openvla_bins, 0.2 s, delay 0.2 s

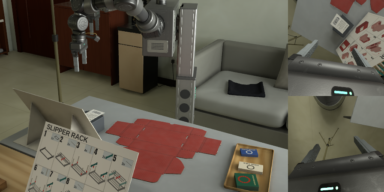R -303 -401 2353, 0 92 39, -16 38 -91, 110. L -309 -151 1874, 0 92 39, -16 38 -91, 110. Base. Camera 1684, 1 -92 -39

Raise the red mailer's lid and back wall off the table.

128 128 128 128 128 128 255 128 128 128 128 128 128 255 114 128 132
